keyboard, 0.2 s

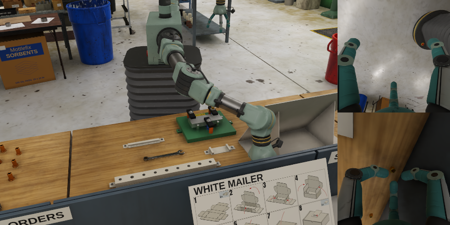R 312 756 763, 11 97 -22, 6 -23 -97, 26, tips 0 -20 133, 15 17 133, -17 10 133. L 327 553 2017, 0 100 0, -1 0 -100, 142, tips 0 82 147, 71 -41 147, -71 -41 147. Base. Camera 788, -2 52 86, 100 3 0

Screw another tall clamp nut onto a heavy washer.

R> a1 f5 s4 k1 q6 j1 index -1 -1 0
